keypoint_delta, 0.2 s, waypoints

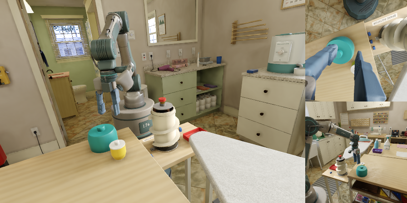R -178 242 583, -1 100 0, 99 1 -15, 50. Camera 481, -3 34 94, 100 9 0

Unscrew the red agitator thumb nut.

R541489514514499532488499469
